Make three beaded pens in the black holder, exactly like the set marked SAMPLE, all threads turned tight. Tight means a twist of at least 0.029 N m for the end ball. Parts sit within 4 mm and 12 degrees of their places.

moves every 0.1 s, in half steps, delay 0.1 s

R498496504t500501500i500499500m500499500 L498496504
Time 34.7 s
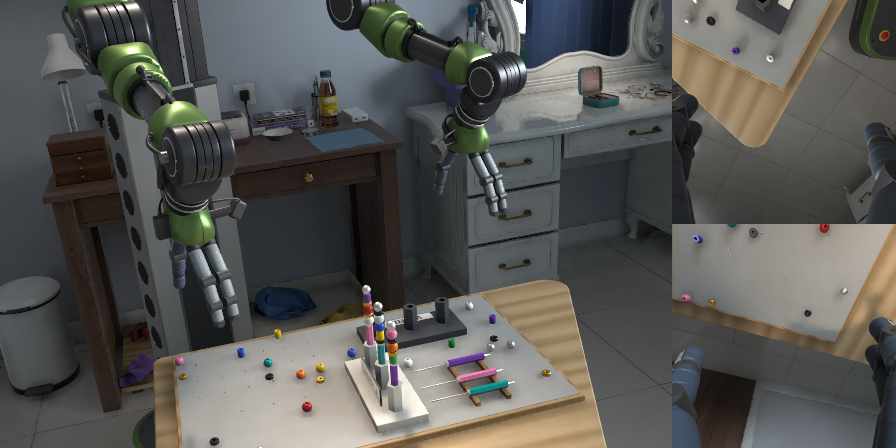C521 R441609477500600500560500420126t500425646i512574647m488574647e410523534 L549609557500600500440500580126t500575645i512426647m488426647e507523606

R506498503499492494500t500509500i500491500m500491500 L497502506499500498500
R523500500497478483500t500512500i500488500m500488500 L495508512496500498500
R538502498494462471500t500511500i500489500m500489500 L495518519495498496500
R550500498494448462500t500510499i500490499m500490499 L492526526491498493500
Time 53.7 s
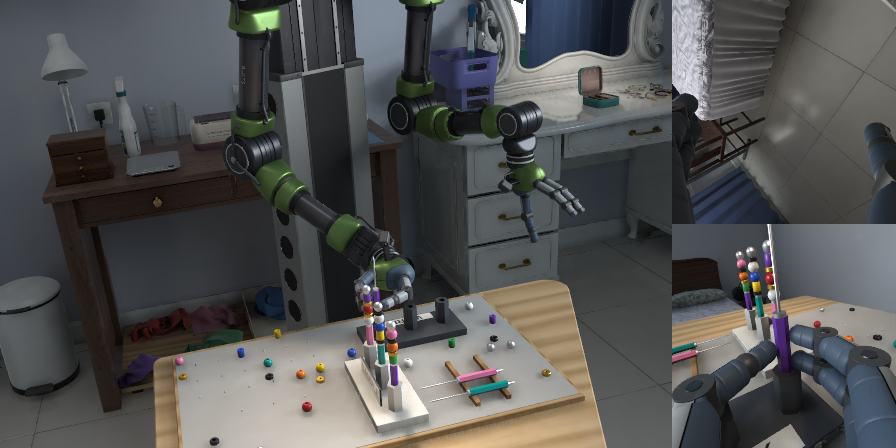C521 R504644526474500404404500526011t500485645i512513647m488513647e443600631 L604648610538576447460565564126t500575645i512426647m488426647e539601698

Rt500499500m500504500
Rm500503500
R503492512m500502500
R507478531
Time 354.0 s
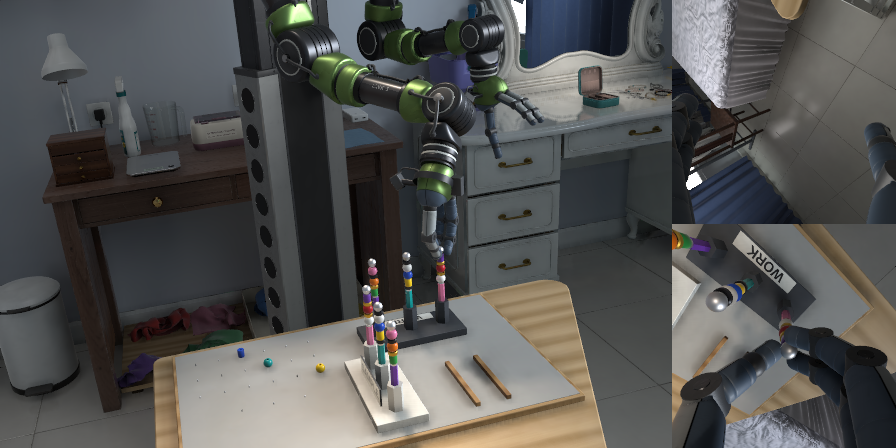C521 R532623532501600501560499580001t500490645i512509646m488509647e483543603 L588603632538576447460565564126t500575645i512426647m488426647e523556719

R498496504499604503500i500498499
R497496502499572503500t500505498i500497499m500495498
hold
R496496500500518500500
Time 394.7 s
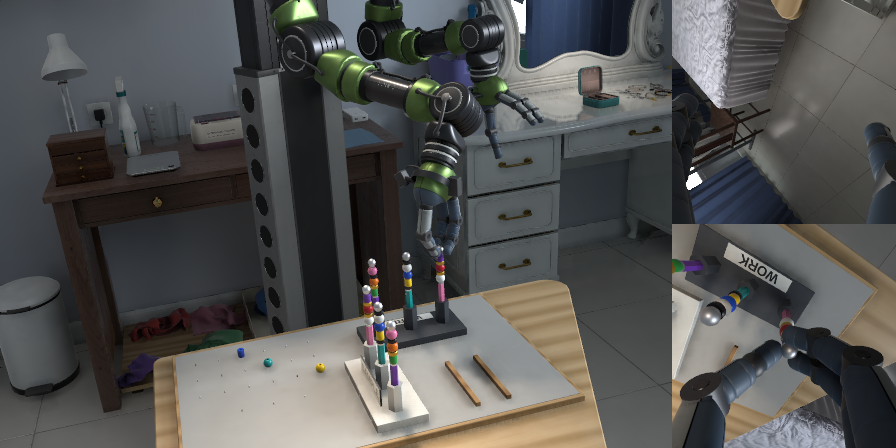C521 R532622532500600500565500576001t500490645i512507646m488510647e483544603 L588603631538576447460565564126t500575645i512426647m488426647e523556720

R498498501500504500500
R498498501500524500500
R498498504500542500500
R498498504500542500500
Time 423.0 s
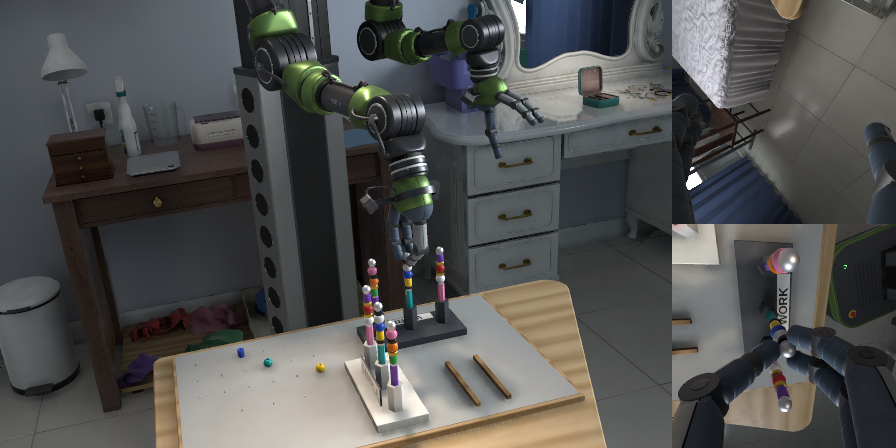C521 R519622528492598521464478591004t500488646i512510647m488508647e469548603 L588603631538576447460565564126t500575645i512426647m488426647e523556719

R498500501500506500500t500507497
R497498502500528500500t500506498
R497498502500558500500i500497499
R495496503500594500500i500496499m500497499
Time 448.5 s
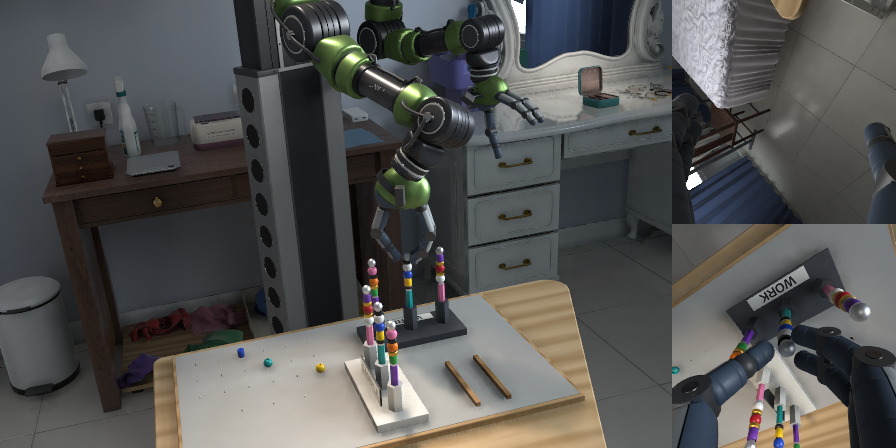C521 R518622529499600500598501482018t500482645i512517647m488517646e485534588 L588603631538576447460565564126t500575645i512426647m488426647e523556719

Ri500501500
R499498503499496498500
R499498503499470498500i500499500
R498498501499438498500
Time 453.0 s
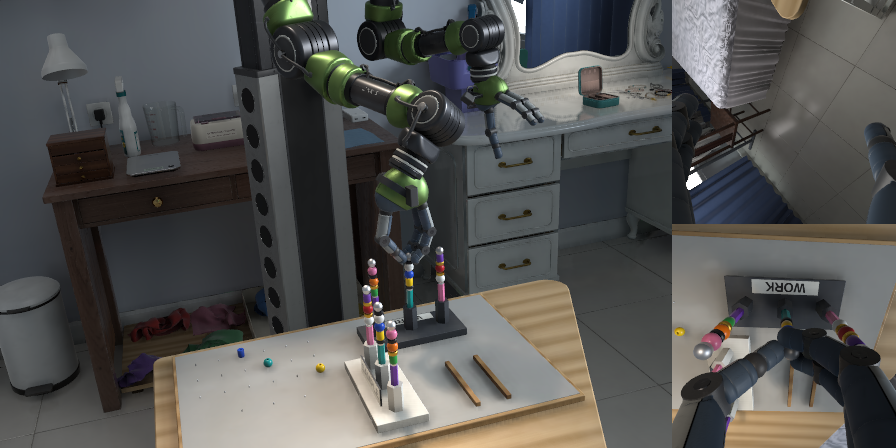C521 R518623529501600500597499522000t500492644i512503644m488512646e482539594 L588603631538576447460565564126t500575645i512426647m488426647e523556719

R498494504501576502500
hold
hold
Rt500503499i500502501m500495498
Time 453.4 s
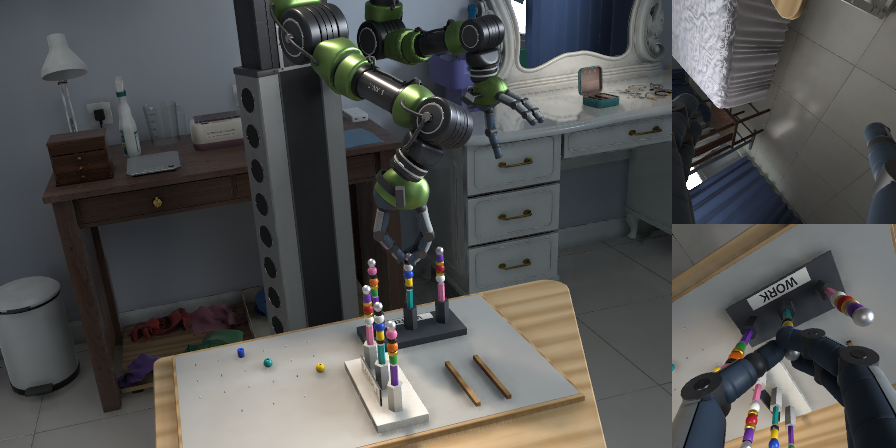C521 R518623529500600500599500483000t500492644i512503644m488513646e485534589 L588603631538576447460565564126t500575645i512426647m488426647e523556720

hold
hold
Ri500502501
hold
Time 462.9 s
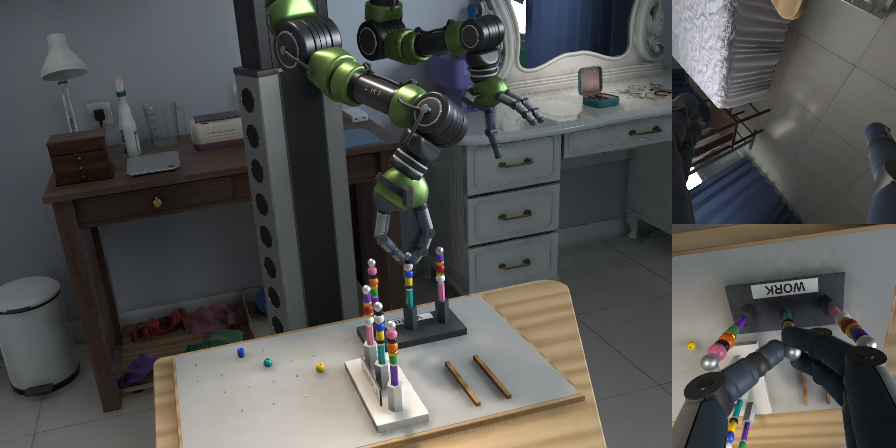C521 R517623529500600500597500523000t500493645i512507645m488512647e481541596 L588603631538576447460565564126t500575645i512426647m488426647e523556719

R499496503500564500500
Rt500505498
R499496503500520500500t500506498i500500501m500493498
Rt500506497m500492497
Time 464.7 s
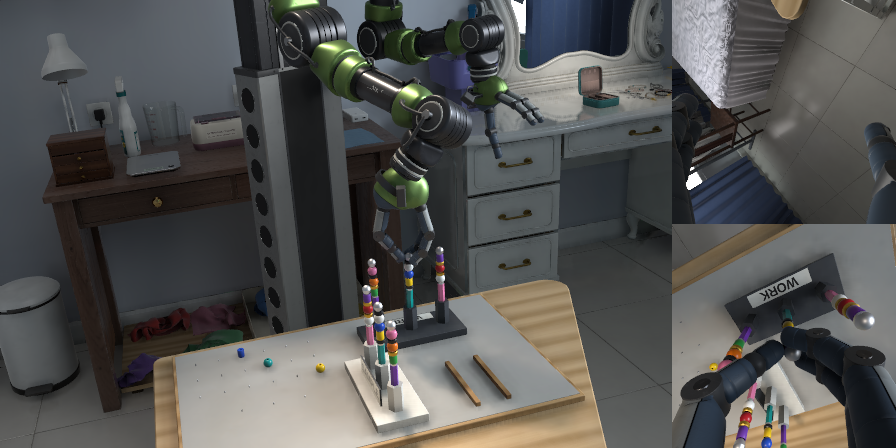C521 R518622529500600500600500492004t500490645i512507645m488516648e484536591 L588603631538576447460565564126t500575645i512426647m488426647e523556720

Rt500492500i500513501
Ri500507501m500501499
Ri500502501
Rm500498500
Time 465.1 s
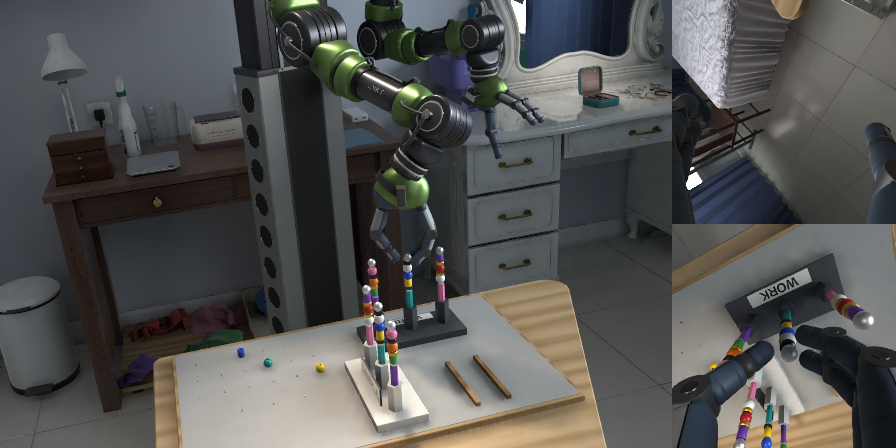C521 R517622529500600500600500492020t500482645i512519646m488519647e484536591 L588603631538576447460565564126t500575645i512426647m488426647e523556720

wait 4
R498500504
hold
hold
hold
Rt500497500i500502500m500503500
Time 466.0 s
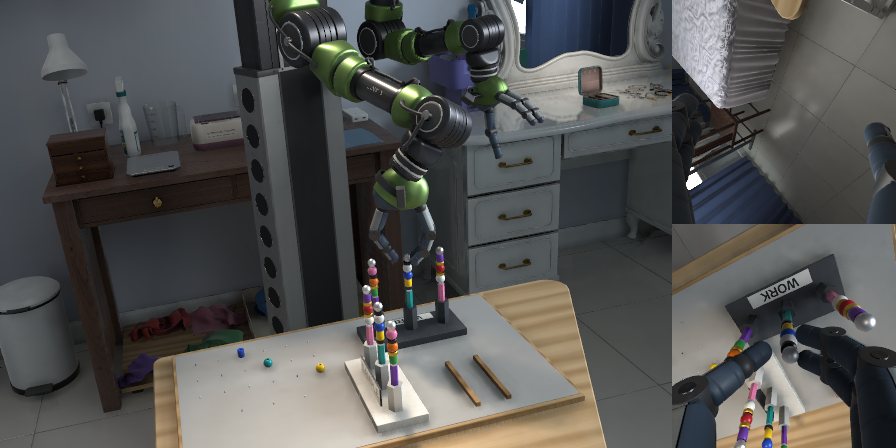C521 R517623529500600500600500492020t500481645i512518646m488518647e484537591 L588603631538576447460565564126t500575645i512426647m488426647e523556720

hold
Ri500502500m500502500
R498498501500492500500
R498498501500484500500
R498498501500476500500
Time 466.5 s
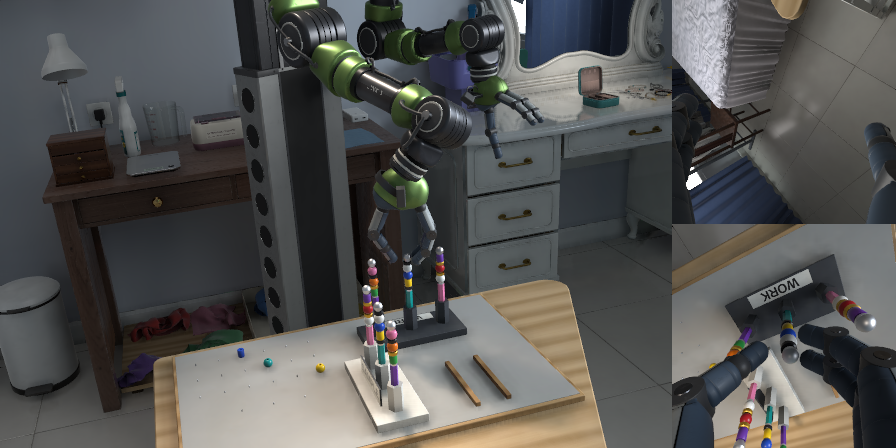C521 R517623529500600500600500495024t500479645i512520646m488520647e484537592 L588603631538576447460565564126t500575645i512426647m488426647e523556720

R498498501500474500500
R498498501500478500500
hold
hold
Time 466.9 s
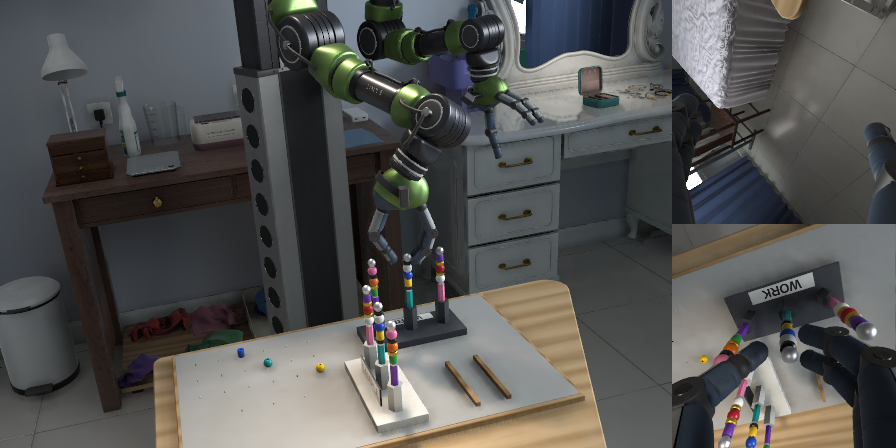C521 R517623529500600500600500507024t500479645i512520646m488520647e483539593 L588603632538576447460565564126t500575645i512426647m488426647e523556720

hold
hold
Rt500502500i500497500m500496500
Rt500504500i500495500m500495500
Rm500495500
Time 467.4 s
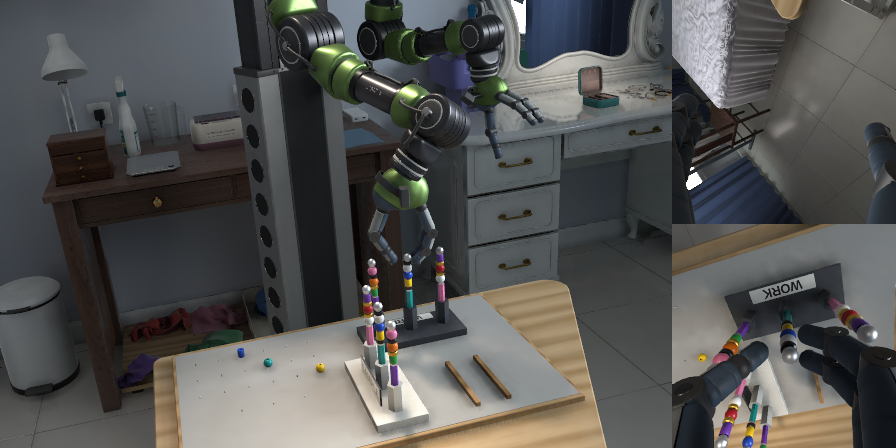C521 R517623529500600500600500508020t500480645i512518646m488517647e483539594 L588603631538576447460565564126t500575645i512426647m488426647e523556719

Rt500504501i500495500m500495500
Rt500504501i500495500m500495500
Rt500504500i500495500m500494500
Rt500506500i500495500m500494500
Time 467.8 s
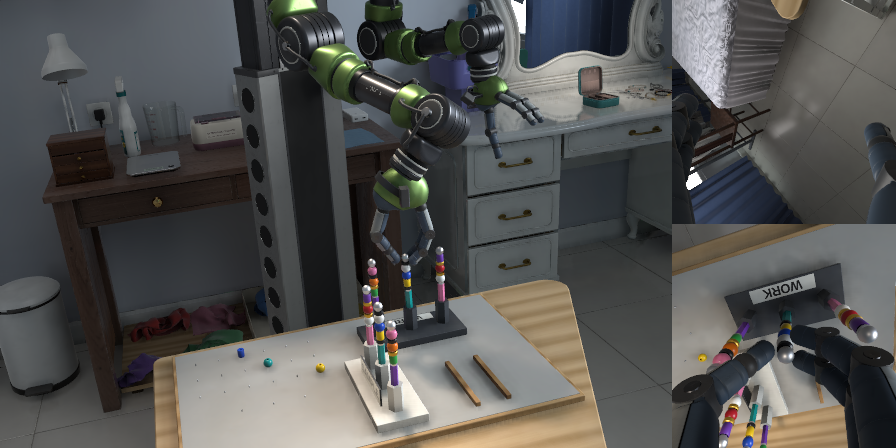C521 R517623529500600500600500508010t500485646i512512647m488512647e483539594 L588603631538576447460565564126t500575645i512426647m488426647e523556719

Rt500506500i500495500m500494500
Rt500501500i500495500m500499499
Rt500499499i500495500
Rt500505498i500499499m500494498
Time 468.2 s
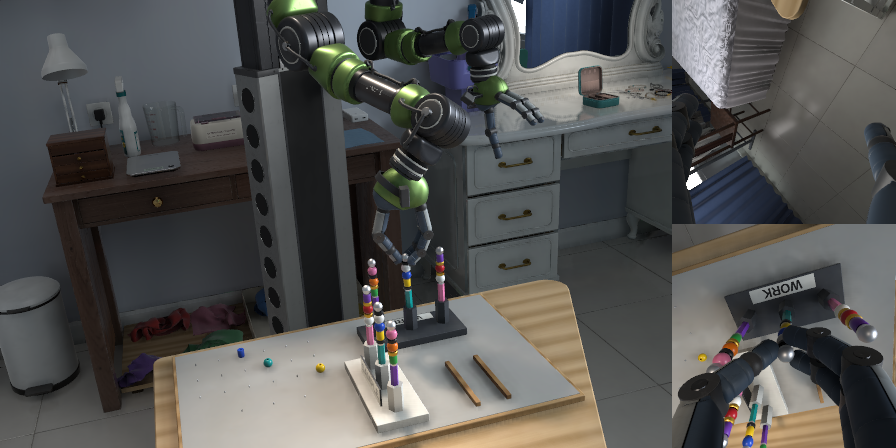C521 R517623529500600500600500508005t500487646i512506647m488511647e483539594 L588603632538576447460565564126t500575645i512426647m488426647e523556719

Rt500507498i500499499m500493498
hold
hold
R498498501500502500500m500493497
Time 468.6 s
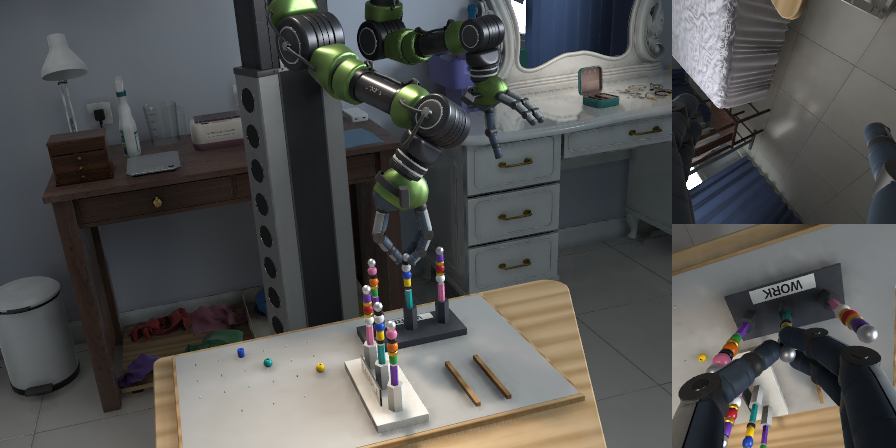C521 R517623529500600500600500508002t500489646i512506646m488511648e483539594 L588603631538576447460565564126t500575645i512426647m488426647e523556719

R498498501500512500500
R498498501500524500500
R499498503500534500500
R499498503500538500500
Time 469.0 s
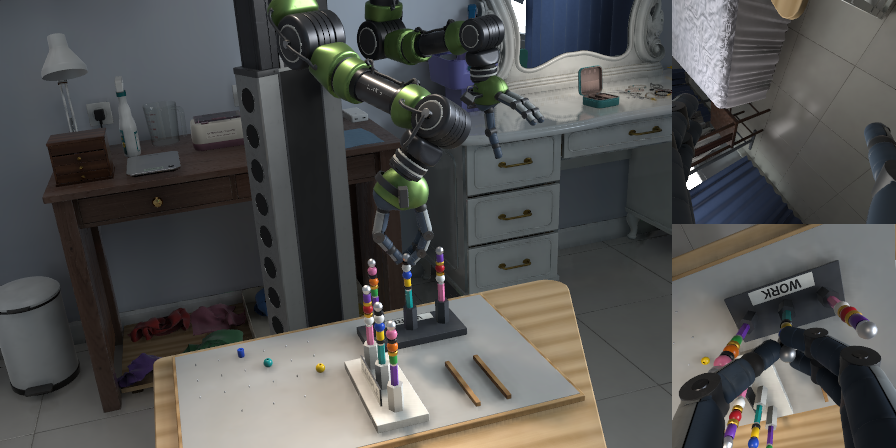C521 R517623529500600500600500499002t500489646i512506646m488511647e483537592 L588603632538576447460565564126t500575645i512426647m488426647e523556719

R499496503500530500500
hold
hold
hold
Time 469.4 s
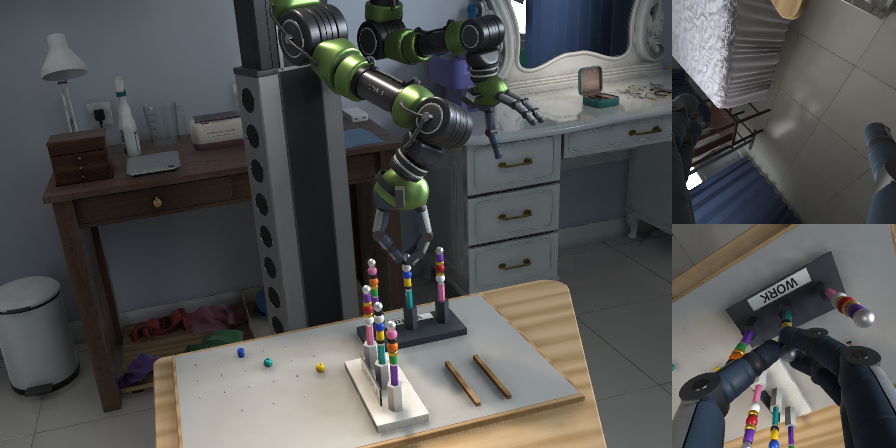C521 R517623529500600500599500486001t500489646i512506646m488511647e484535590 L588603631538576447460565564126t500575645i512426647m488426647e523556719

hold
R497500502500510500500t500503499m500494498
R495500503500518500500t500501500m500498500
R495500503500524500500t500499500i500501500m500501500
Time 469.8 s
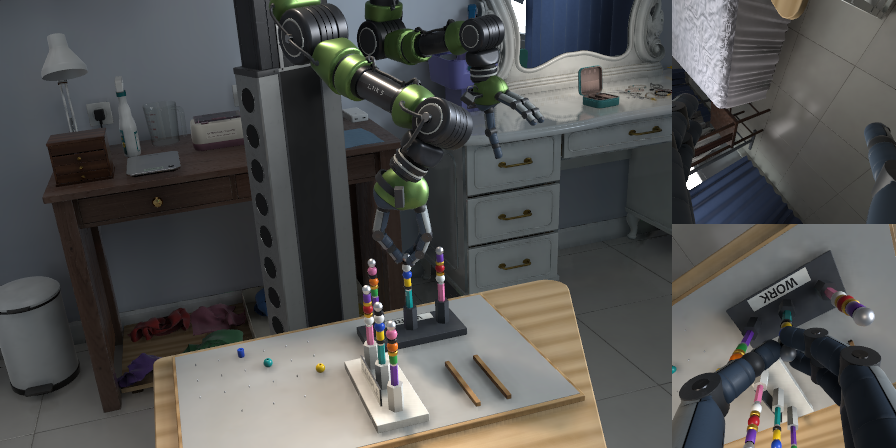C521 R517623529500600500598500482002t500489646i512506646m488511648e485535589 L588603632538576447460565564126t500575645i512426647m488426647e523556720

R493500504500522500500t500498500i500502500m500502500
R495500503500516500500t500496500i500504500m500503499
Rt500495500i500505500m500504499
Rt500491500i500514501m500509499
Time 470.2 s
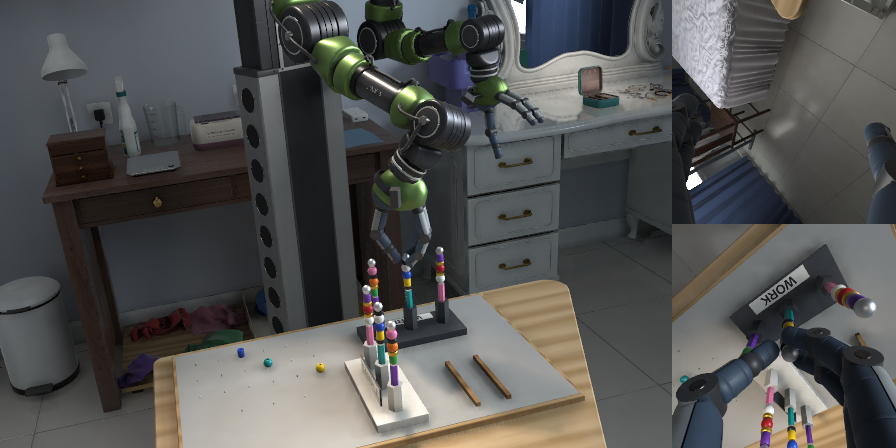C521 R517623529500600500596500473009t500486646i512508645m488515647e485534588 L588603631538576447460565564126t500575645i512426647m488426647e523556720

Rt500493500i500515501m500508499
hold
Ri500504500m500501500
Ri500499500m500499500
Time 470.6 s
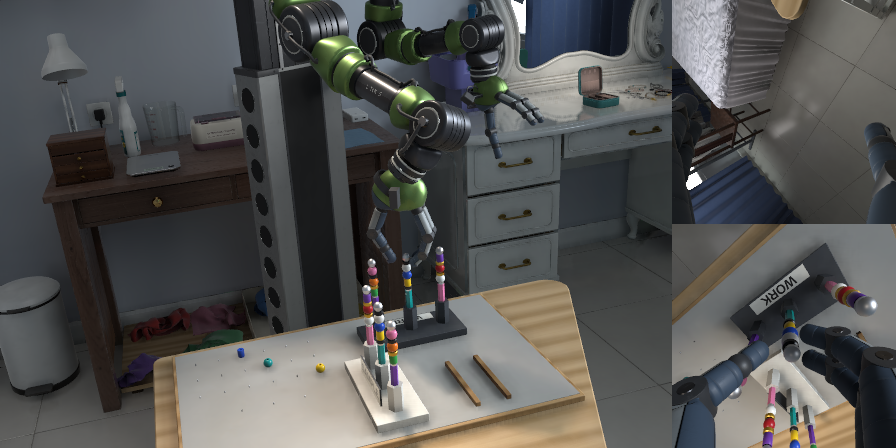C521 R517623529500600500596500472025t500479646i512521646m488521647e485533587 L588603631538576447460565564126t500575645i512426647m488426647e523556720

hold
R498496501
R497484502500494500500m500499500
R494470501502486499500
R491468501502466496500
R487472498504448495500
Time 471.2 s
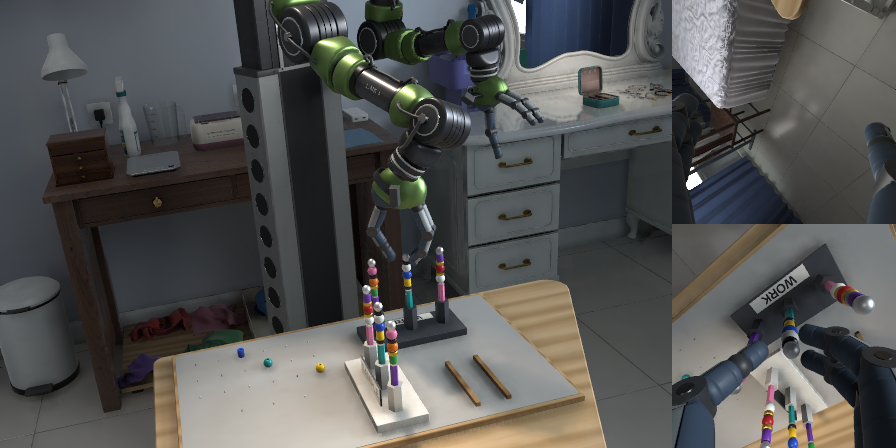C521 R516621529500600500597500476024t500479646i512520646m488520646e483536590 L588603631538576447460565564126t500575645i512426647m488426647e523556720

R486480496506432494500
R484484496508422493500
R482486497508418493500
R481488495508416493500
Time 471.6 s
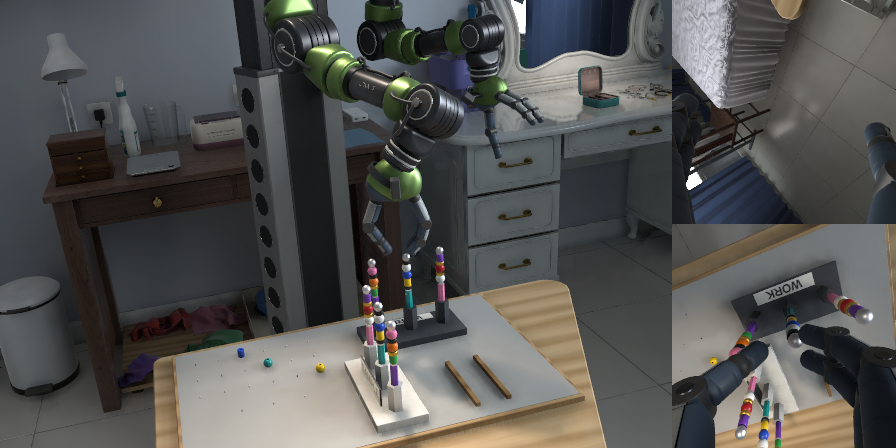C521 R515618529503600505599496511024t500479646i512520646m488520646e479541595 L588603632538576447460565564126t500575645i512426647m488426647e523556720

R480488493506416494500
R480490493505416492500
R477490493507416491500
R476490491507416491500
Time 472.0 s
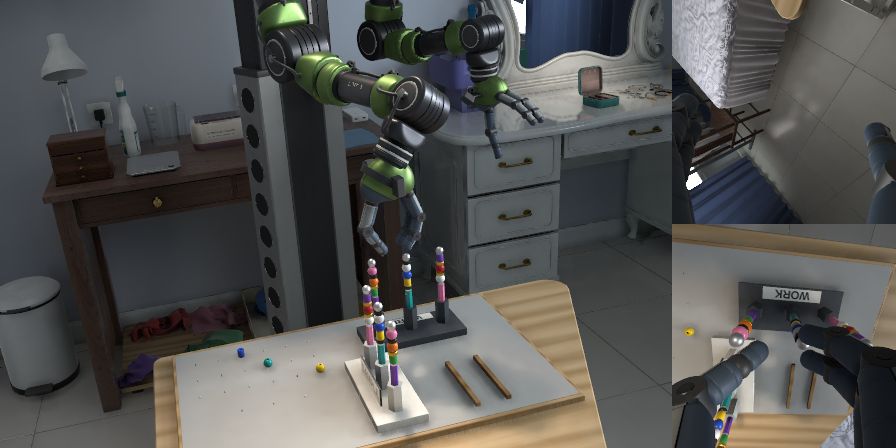C521 R512616528504599510588492548024t500479646i512520646m488520646e475545599 L588603631538576447460565564126t500575645i512426647m488426647e523556719

R474492492508416493500
R474494492508416493500
R473494490505416492500
R473494490507416491500
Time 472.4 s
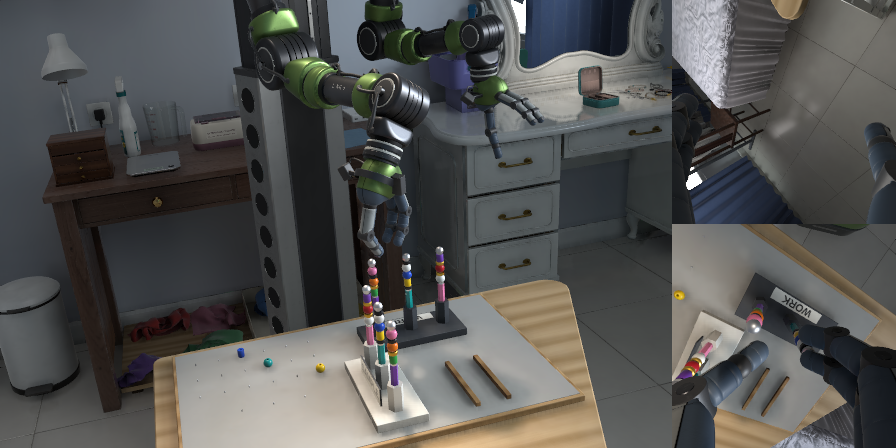C521 R508615526502599516553485583024t500479646i512520646m488520646e468549604 L588603631538576447460565564126t500575645i512426647m488426647e523556719

R476494491507418491500
R480496493507418491500
R483498494505420492500
R485500495505424492500
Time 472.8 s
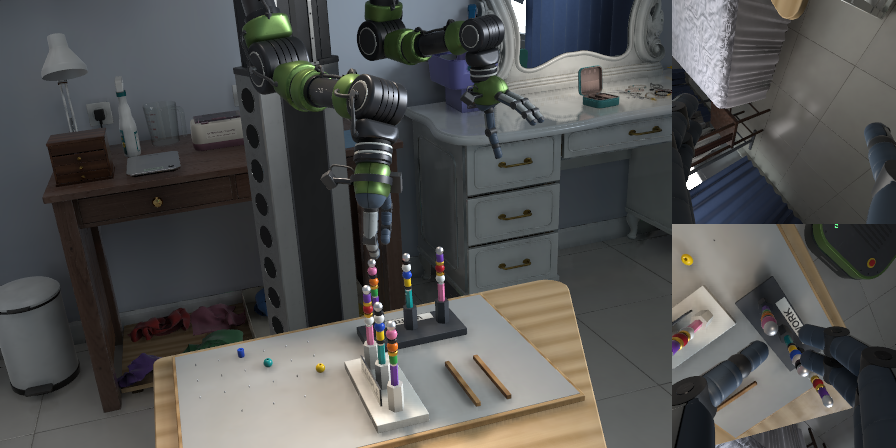C521 R505615525498598520512480597024t500479646i512520646m488520646e464551605 L588603631538576447460565564126t500575645i512426647m488426647e523556719

R489504497503436494500
R494506497504452495500
R497506499502470496500
hold
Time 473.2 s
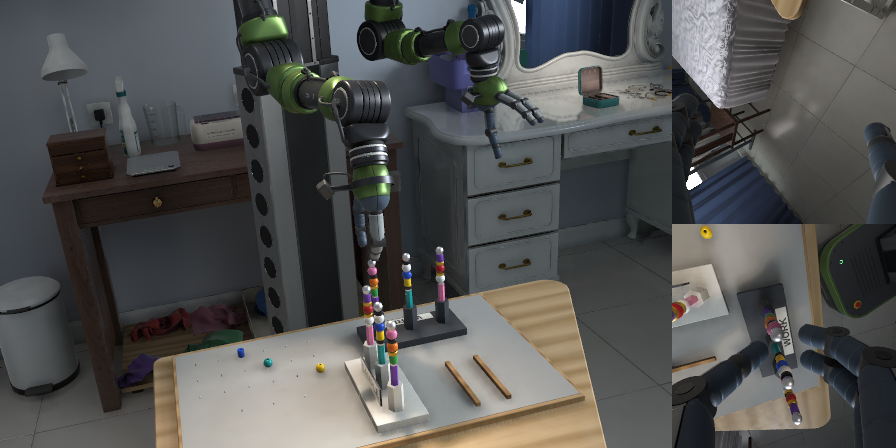C521 R503615524494597522479478595024t500479646i512520646m488520646e463551605 L588603631538576447460565564126t500575645i512426647m488426647e523556719

hold
hold
hold
hold
R498514501
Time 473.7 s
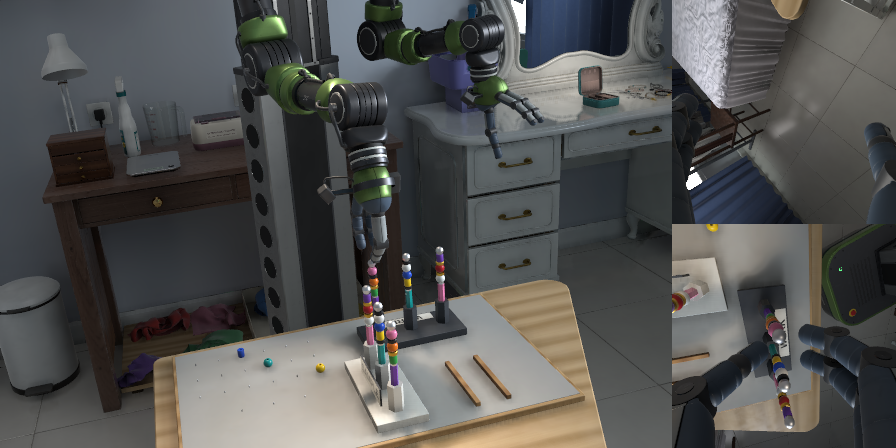C521 R503616524494597522475477594024t500479646i512520646m488520646e463551605 L588603631538576447460565564126t500575645i512426647m488426647e523556719

R498528501
R498534501
R498530501
R498520501
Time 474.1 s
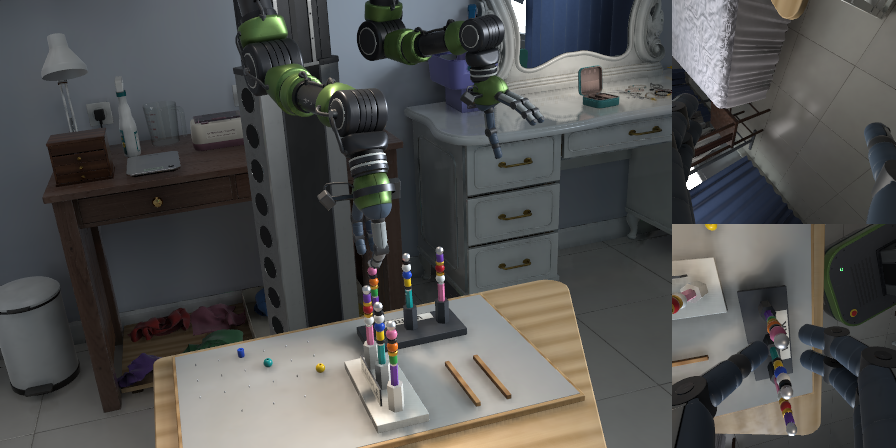C521 R503620524494597522475477594024t500479646i512520646m488520646e463551605 L588603631538576447460565564126t500575645i512426647m488426647e523556719

hold
hold
hold
hold
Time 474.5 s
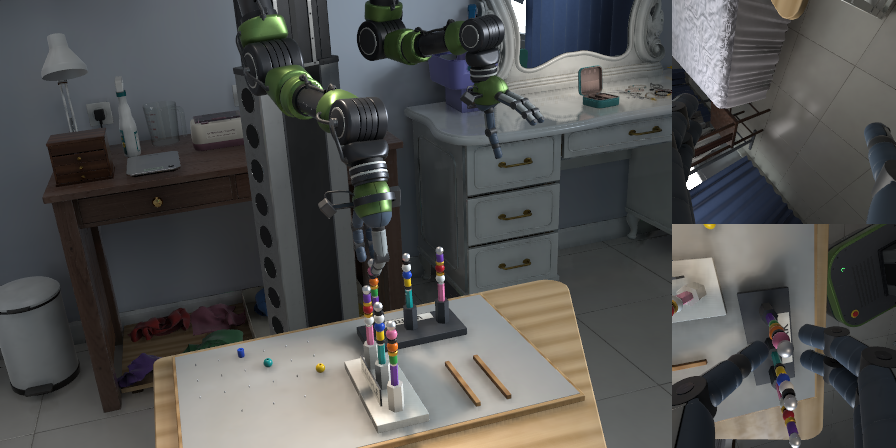C521 R503622524494597522475477594024t500479646i512520646m488520646e463551604 L588603631538576447460565564126t500575645i512426647m488426647e523556719

Rt500506500i500496500m500495500
hold
Rt500506500i500495500m500495500
Rt500506500i500495500m500495500
Rt500506500i500495500m500495500
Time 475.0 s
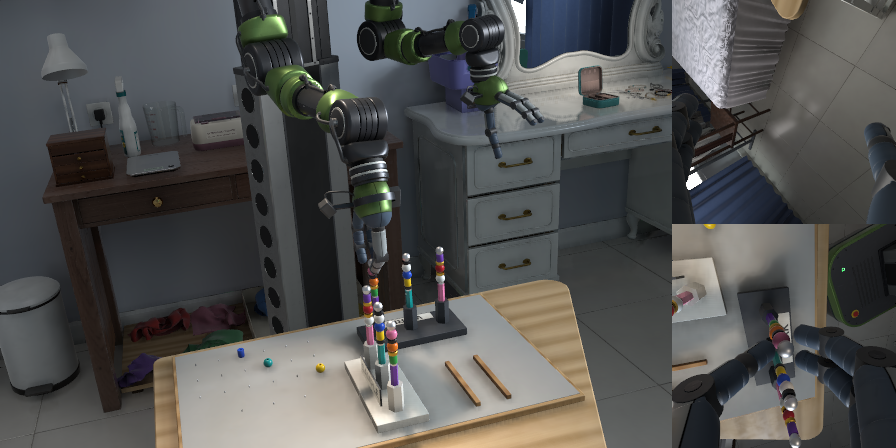C521 R503622524494597522475477594012t500486646i512515646m488515647e463551604 L588603631538576447460565564126t500575645i512426647m488426647e523556719

Rt500506500i500495500m500495500
Rt500506500i500495500m500495500
Rt500501499i500495500m500499500
Rt500504498i500498499m500498499
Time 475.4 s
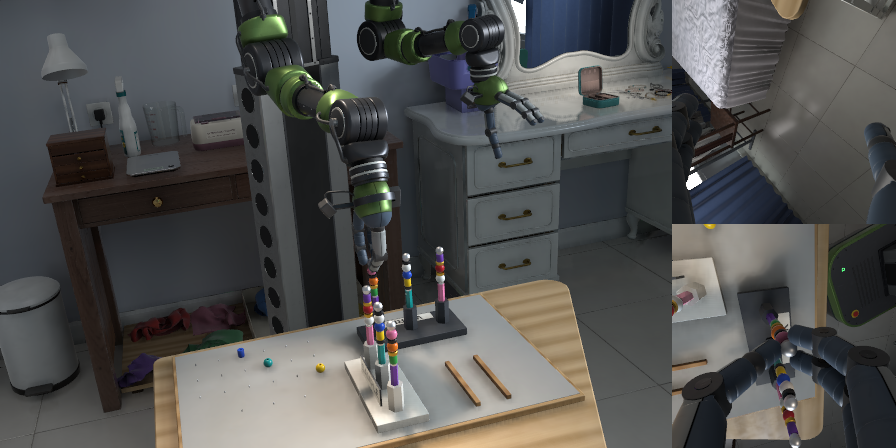C521 R503622524494597522475477594004t500490647i512511647m488511647e463551604 L588603631538576447460565564126t500575645i512426647m488426647e523556719

Rt500506497i500496498m500496498
Rt500507497i500497498
Ri500496498m500495498
R499498503500516500500
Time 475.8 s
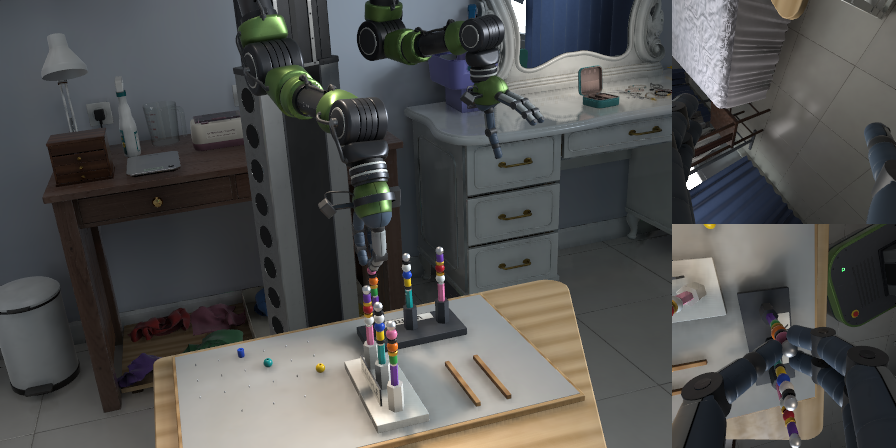C521 R503622524494597522475477594003t500491645i512511647m488511647e463551604 L588603631538576447460565564126t500575645i512426647m488426647e523556719

R499498503500544500500
R498500504500580500500
R498500504500612500500
R496500505498634501500
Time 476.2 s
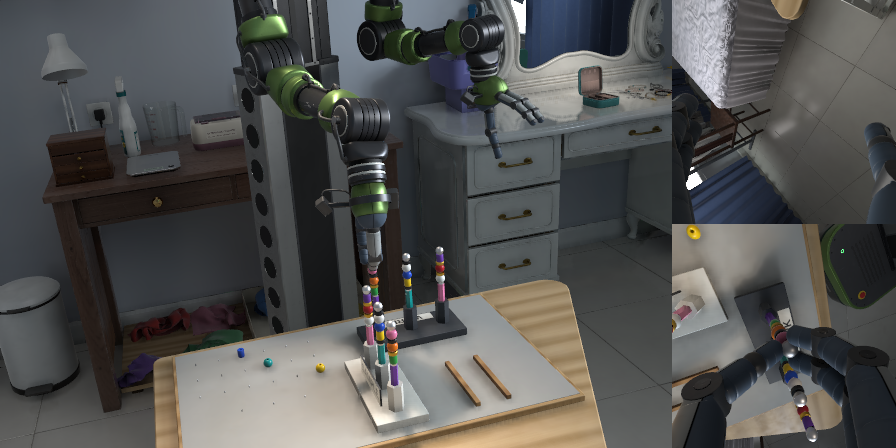C521 R503622524502597523506477597002t500491645i512511646m488510646e463550604 L588603631538576447460565564126t500575645i512426647m488426647e523556719

R496500505498646501500
R494498506498652501500
R495498503498654501500
R496498505498656501500
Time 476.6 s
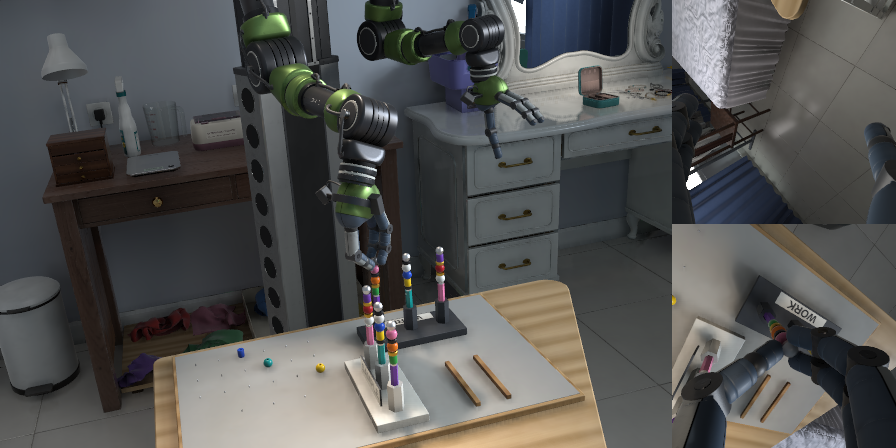C521 R503622525518597515573477564002t500491645i512511646m488510646e465549603 L588603631538576447460565564126t500575645i512426647m488426647e523556719

R496498505499654503500
R495498508501654502500
R497498506501654502500
R498498508500654500500
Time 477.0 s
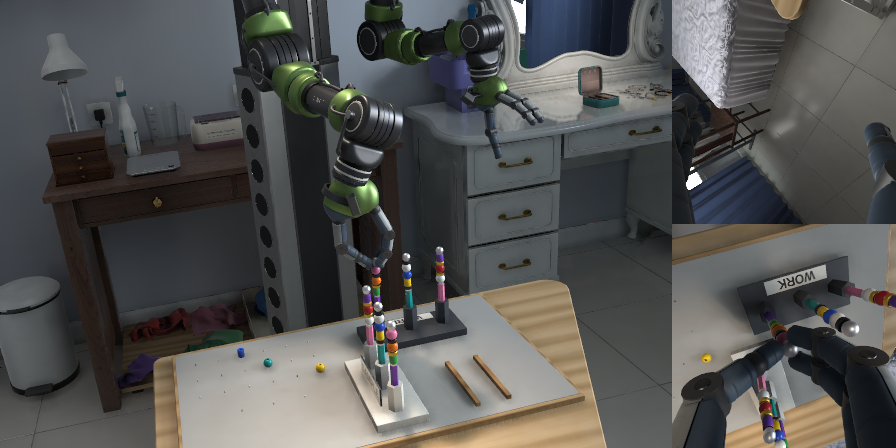C521 R503622525523597497597477490002t500491645i512511646m488510646e466548600 L588603631538576447460565564126t500575645i512426647m488426647e523556719

R500498507501654502500
R501498509503654501500
R501498506503654501500
R501498506502654499500
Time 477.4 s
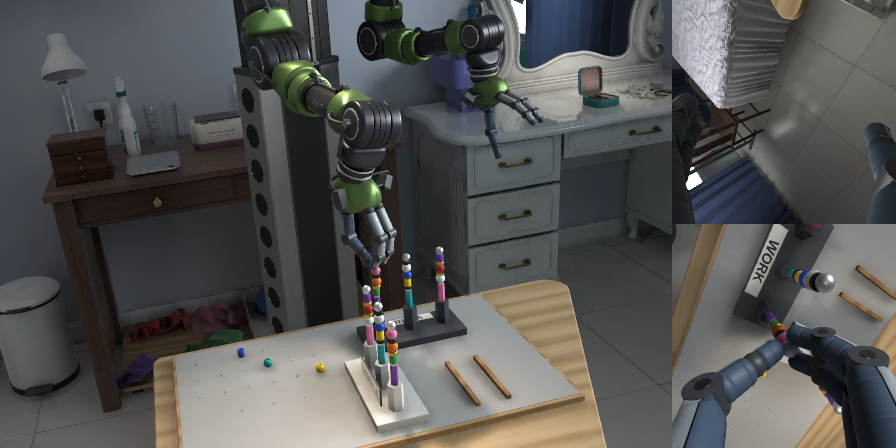C521 R504622526514597481559477423002t500491645i512511646m488510646e467547598 L588603631538576447460565564126t500575645i512426647m488426647e523556719

R503498505502654499500
R505498504502654499500
R505498504502654499500
R504498502502654499500
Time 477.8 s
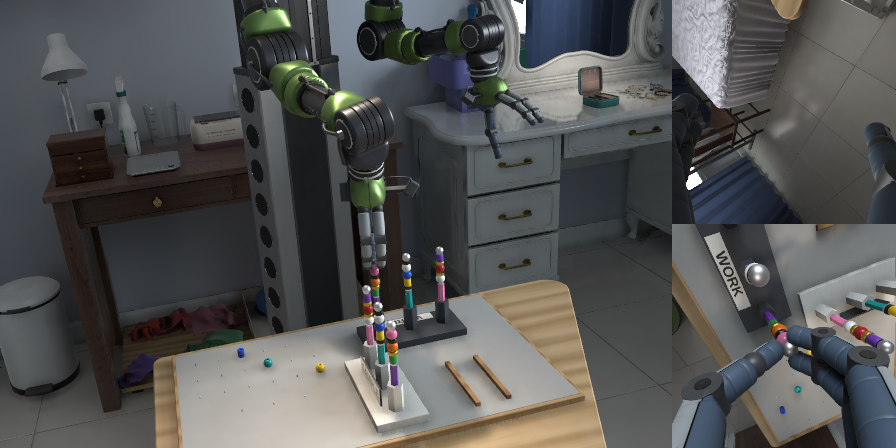C521 R504622526496597477484476404002t500491645i512511646m488510646e466547598 L588603631538576447460565564126t500575645i512426647m488426647e523556719

R504498502502656499500
R504498500501656497500
R503498498501656497500
R503498498501654497500
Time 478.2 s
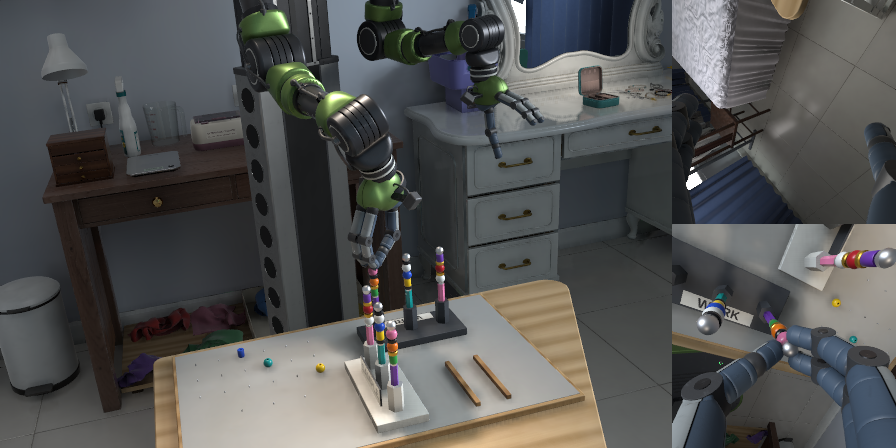C521 R504622525481597485425476439002t500491645i512511646m488510646e464548599 L588603631538576447460565564126t500575645i512426647m488426647e523556719

R501498497499654498500
R501498497499654498500
R500498496499654498500
R500498496498646497500
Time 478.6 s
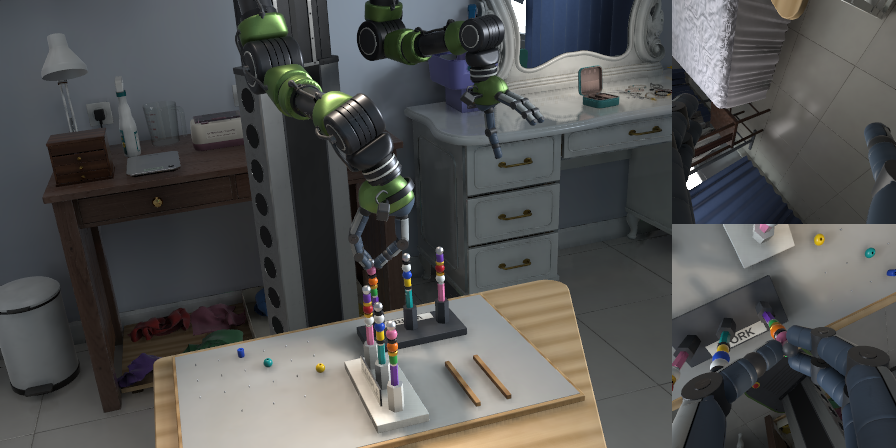C521 R504622525477597506406476523002t500491645i512511646m488510646e463550603 L588603631538576447460565564126t500575645i512426647m488426647e523556719

R500498496498630497500
R501498497496600498500
R502498499497562499500
hold
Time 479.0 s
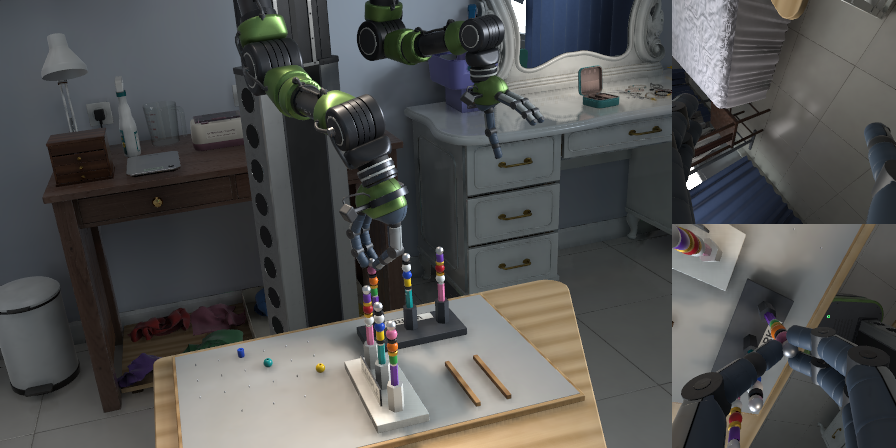C521 R504622524485597517435477572002t500491645i512511646m488510646e463551604 L588603631538576447460565564126t500575645i512426647m488426647e523556719

hold
Rt500504499i500495498
hold
hold
Rt500502499i500498499m500498499
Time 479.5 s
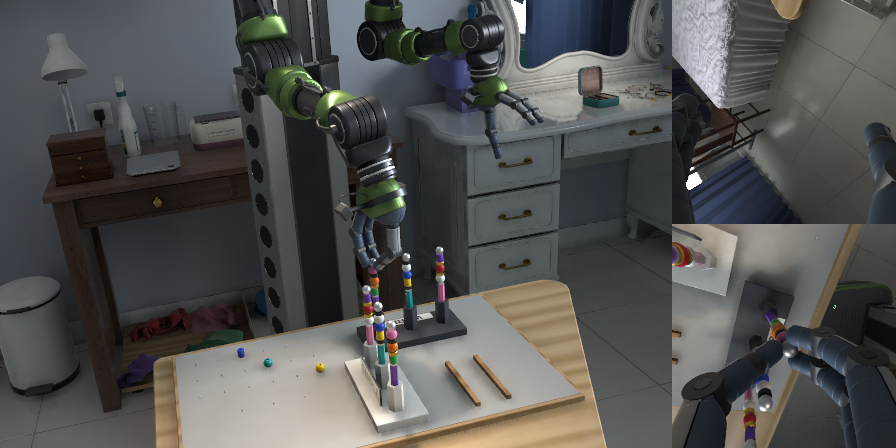C521 R504622524485597517439477576003t500490645i512511646m488510646e463551604 L588603631538576447460565564126t500575645i512426647m488426647e523556719

Rt500500499i500501500m500501500
Rt500499500i500502500m500502500
Rt500497500i500503500m500503500
Rt500496500i500504500m500504500
Rt500492500i500507500m500507500
Ri500507500m500507500
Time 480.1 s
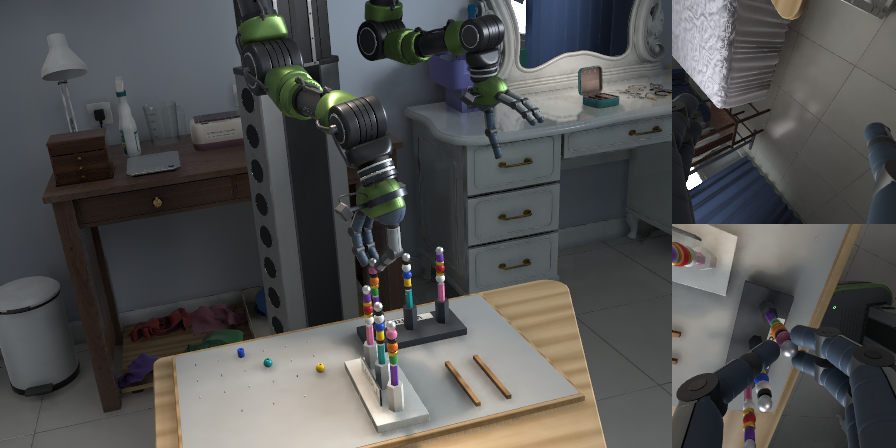C521 R504622524485597517438477576012t500486645i512515646m488515646e463551604 L588603631538576447460565564126t500575645i512426647m488426647e523556719

Ri500502500m500503500
hold
Rm500499500
R499498503500484500500
R500498504500456500500
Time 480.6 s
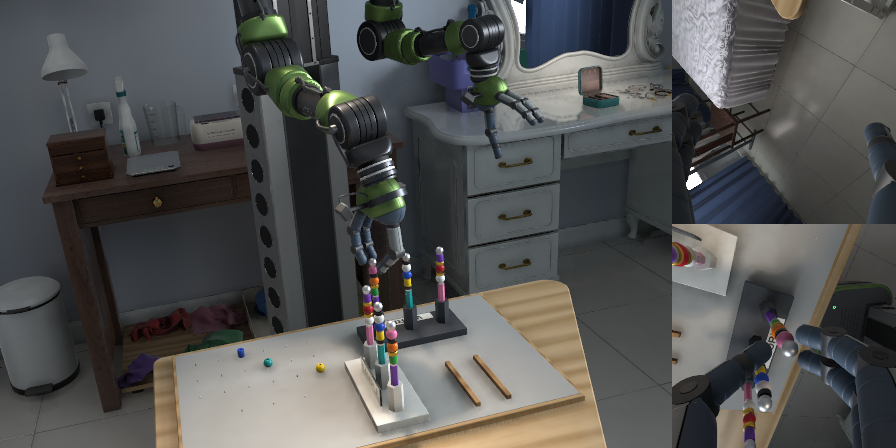C521 R504622524485597517437477575019t500482645i512518646m488518646e463551604 L588603631538576447460565564126t500575645i512426647m488426647e523556719

R500498507500420500500
R500498507500386500500
R501498509500364500500
R502498508502352499500
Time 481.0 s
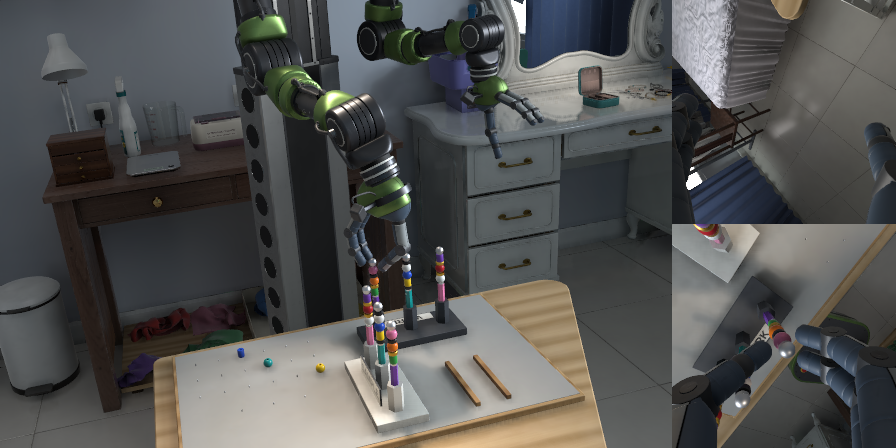C521 R504622525478597508410476535019t500481645i512517646m488518646e463550604 L588603631538576447460565564126t500575645i512426647m488426647e523556719

R502498508501348497500
R501498506501346497500
R499498505501346497500
R497498506502346499500
